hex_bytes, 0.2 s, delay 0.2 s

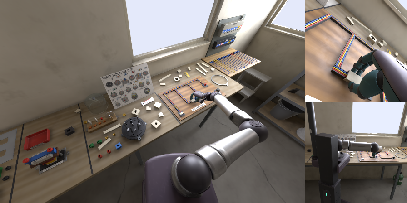R 373 786 659, -10 98 15, -49 -18 85, 18, tips 14 29 124, 23 63 125, 6 63 125, -10 42 56, -22 42 51. Base. Head -4 51. Camera 1674, 0 77 63, 100 0 0

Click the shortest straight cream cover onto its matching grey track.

80581E80E8347FF800F6F800800800800800800800800800800800800800800800800800800800800
